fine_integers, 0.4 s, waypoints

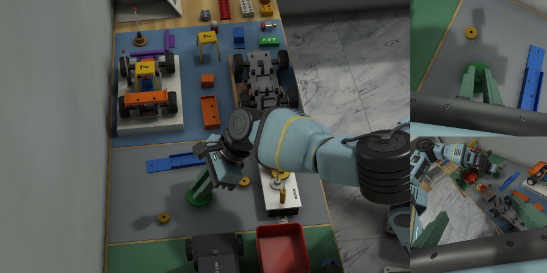R 409 -38 1157, 15 87 -48, 97 -22 -10, 110. L 614 436 822, 51 26 -82, 46 -89 0, 15. Base. Camera 373 1171 1887, 18 -63 -75, -97 -23 -5
40889,-3785,115694,-17788,-13398,-9593,11000,61379,43553,82201,-27877,-6805,-8745,1460,0,0,0

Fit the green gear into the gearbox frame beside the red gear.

40869,-3797,115699,-17789,-13398,-9596,11000,51743,34608,88324,-27651,-7310,-8632,26,1,-1,0
